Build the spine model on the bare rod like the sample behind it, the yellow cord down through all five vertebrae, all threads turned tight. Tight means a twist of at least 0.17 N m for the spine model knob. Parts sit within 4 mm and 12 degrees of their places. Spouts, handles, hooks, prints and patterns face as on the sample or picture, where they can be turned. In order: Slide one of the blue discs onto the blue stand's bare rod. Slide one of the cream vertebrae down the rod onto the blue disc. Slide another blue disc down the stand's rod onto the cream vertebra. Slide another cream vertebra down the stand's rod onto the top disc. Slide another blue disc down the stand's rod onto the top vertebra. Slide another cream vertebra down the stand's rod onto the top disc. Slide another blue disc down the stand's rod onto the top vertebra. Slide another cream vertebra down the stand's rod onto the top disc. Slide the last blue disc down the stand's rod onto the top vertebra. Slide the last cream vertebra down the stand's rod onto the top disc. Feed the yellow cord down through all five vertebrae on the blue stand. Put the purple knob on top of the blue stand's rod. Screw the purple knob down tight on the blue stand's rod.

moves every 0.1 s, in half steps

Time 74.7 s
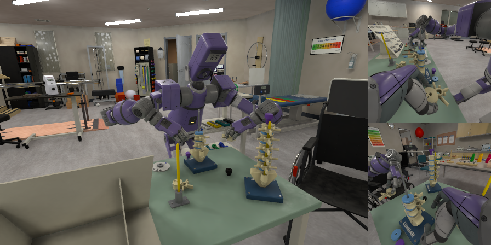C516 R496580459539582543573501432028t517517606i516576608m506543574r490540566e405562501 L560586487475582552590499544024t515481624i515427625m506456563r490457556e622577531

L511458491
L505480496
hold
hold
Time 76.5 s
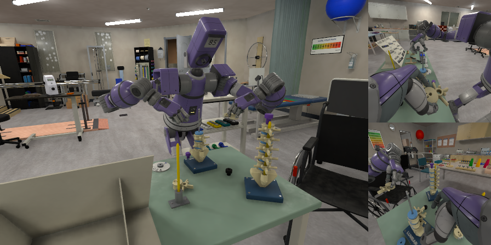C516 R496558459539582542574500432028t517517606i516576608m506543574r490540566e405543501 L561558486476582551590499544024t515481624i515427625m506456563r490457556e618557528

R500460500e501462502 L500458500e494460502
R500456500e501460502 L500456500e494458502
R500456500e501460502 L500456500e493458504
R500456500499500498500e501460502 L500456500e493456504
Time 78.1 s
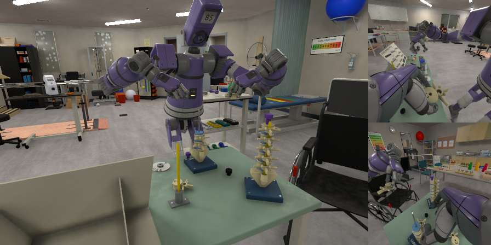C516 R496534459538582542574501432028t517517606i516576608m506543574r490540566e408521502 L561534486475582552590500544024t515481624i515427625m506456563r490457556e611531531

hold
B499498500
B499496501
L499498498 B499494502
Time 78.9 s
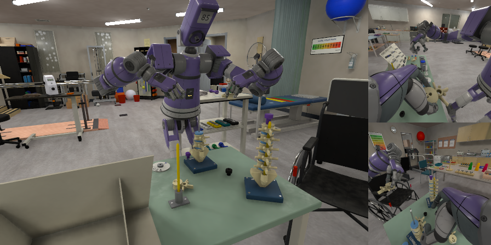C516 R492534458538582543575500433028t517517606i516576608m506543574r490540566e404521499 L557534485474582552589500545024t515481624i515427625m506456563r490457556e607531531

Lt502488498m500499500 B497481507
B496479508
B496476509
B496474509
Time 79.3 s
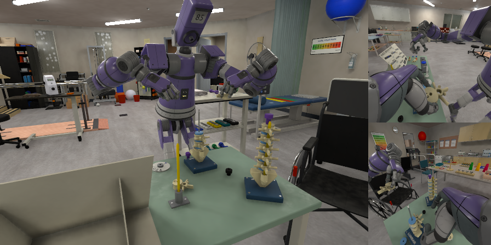C516 R486534455537582543576500435028t517517606i516576608m506543574r490540566e397521495 L550534484473582551588500547025t516481624i515427625m506455563r490457556e599531532

B496472510
B495470511
B495468512
B494466512
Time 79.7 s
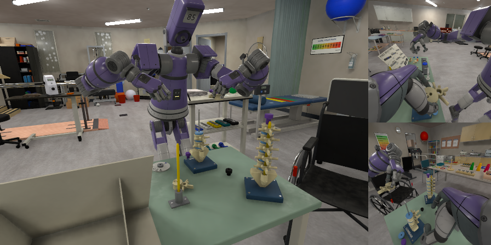C516 R477534452535582545578500438028t517517606i516576608m506543574r490540566e387521489 L540534482471582550587500550025t516481624i515427625m506455563r490457556e588531532

B494465512
B494464513
R500500500 B494462513
B494461514
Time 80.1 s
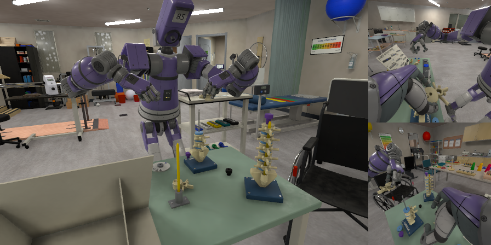C516 R466534447534582546580500441028t517517606i516576608m506543574r490540566e375521481 L528534480470582549585500553025t516481624i515427625m506455563r490457556e575531531

B494461514
B494459515
B494459514
B493459515
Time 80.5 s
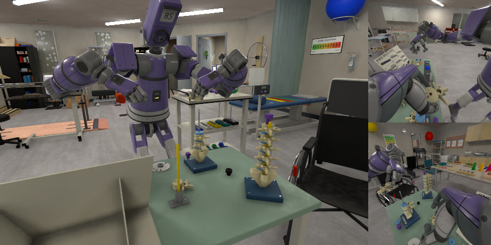C516 R455534441532582547583500444028t517517606i516576608m506543574r490540566e362521471 L515534476468582548582500557025t516481624i515427625m506455563r490457556e560531529

B493459515
Lt500488498 B493458515
B494458514
B494459514
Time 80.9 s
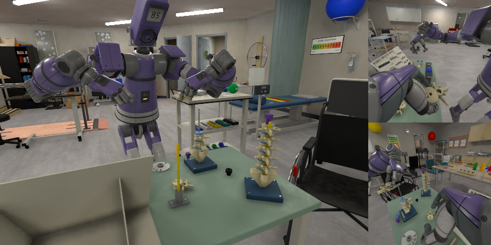C516 R443534434530582549585500448028t517517606i516576608m506543574r490540566e350521461 L502534473466582546580500560025t515481624i515427625m506455563r490457556e544531527

B494458515
B493459515
B493461514
B494461514
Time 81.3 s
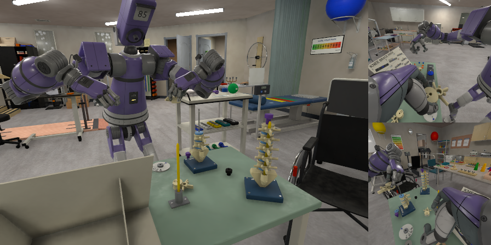C516 R432534428527582550587500451028t517517606i516576608m506543574r490540566e338521450 L490534469464582545577500563025t515481624i515427625m506455563r490457556e529531525

B494462514
B494463513
B494464513
B495466512
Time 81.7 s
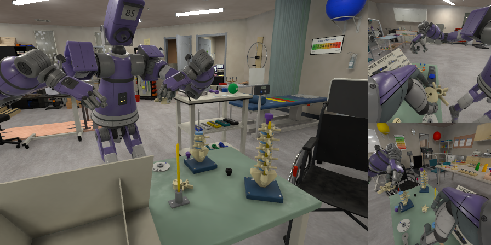C516 R423534421526582551589500455028t517517606i516576608m506543574r490540566e328521439 L479534464462582543575500566025t515481624i515427625m506455563r490457556e516531522

B495468511
B495470511
B495472510
B496474509
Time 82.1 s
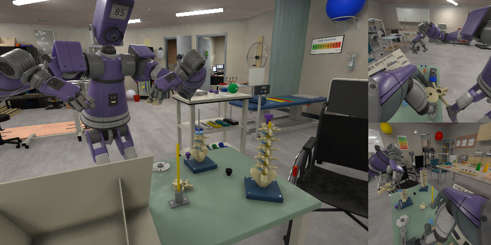C516 R415534416524582552590500457028t517517606i516576608m506543574r490540566e319521431 L470534460461582542573500569025t515481624i515427625m506455563r490457556e505531519

B496476508
B496477508
B497480507
B497482507
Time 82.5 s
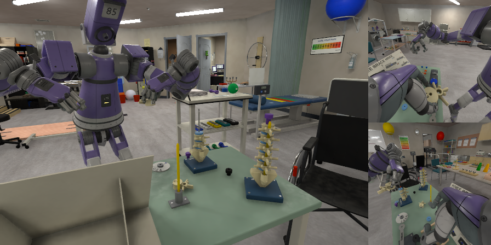C516 R410534411523582552591500459028t517517606i516576608m506543574r490540566e313521424 L463534457460582541571500570025t515481624i515427625m506455563r490457556e497531517

B498485506
B498488504
B498490503
B498493503
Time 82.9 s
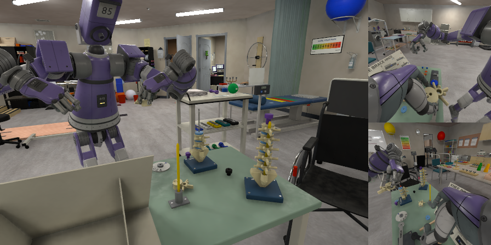C516 R407534409522582552592500461028t517517606i516576608m506543574r490540566e310521420 L460534456459582541570500571025t515481624i515427625m506455563r490457556e492531515

B499496502
hold
hold
hold
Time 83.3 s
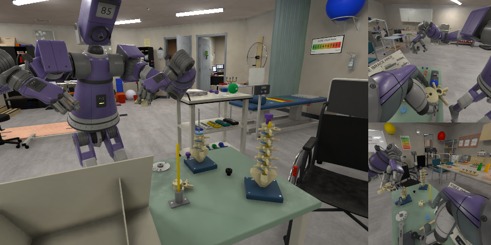C516 R407534409522582552592500461028t517517606i516576608m506543574r490540566e309521419 L460534456459582541570500571025t515481624i515427625m506455563r490457556e491531515

hold
hold
R503486500500502500500i500501500 L500492500500494500500
R507476499498506501500 L501486502500488500500e511488517
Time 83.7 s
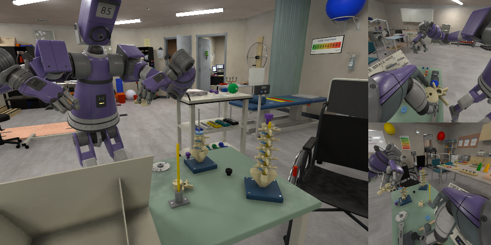C516 R407532409523582552592500460028t517517606i516576608m506543574r490540566e310520419 L460533455458582539568500573025t515481624i515427625m506455563r490457556e492531516

R521490497496508501500 L505478503500480500500e522480532
R536522496496510501500 L511476504500472500500e522484539
R546556495496516501500 L518476506500466500500
R552576493496520501500 L525478508500464500500
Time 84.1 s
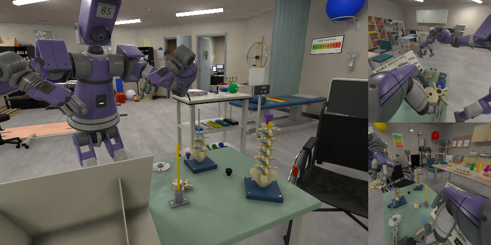C516 R415539408526584547587500451028t517517606i516577608m506543574r490540566e313523418 L462528456451582530552499585025t515481624i515427625m506455563r490457556e496528523

R554592493494522502500 L529482509500462500500
R554596493493522504500 L530488511498462501500
R553596494493522504500 L533494511498462501500
R554600496493524504500 L534496513501462502500
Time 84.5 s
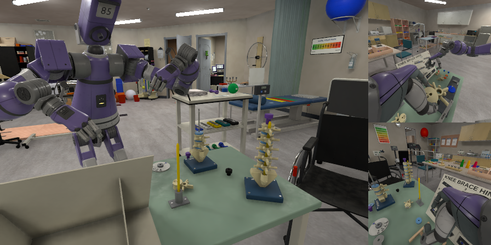C516 R427558406531587540579500439028t517517606i516577608m506543574r490540566e320534419 L468526458445582515527500596025t515481624i515427625m506455563r490457556e498527534

R551598496493524504500 L533500511501462502500
R551600496494524505500 L532502510500462500500
R553602497494524505500 L533502511500462500500
R553600497494522505500 L533502511500462500500
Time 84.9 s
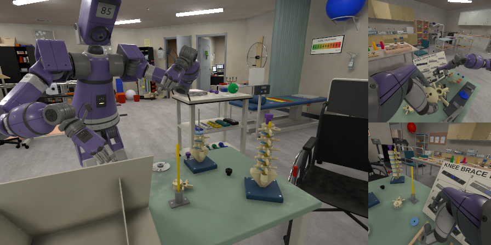C516 R438579405534589531568500427028t517517606i516577608m506543574r490540566e330547423 L475526459442582500499499600025t515481624i515427625m506455563r490457556e499527545

R550600500494522505500 L533504511500462500500
R549600503497524505500 L530506511500462500500
R549598505497524505500 L530506511500462500500
R546590508494522505500 L530506511500462500500
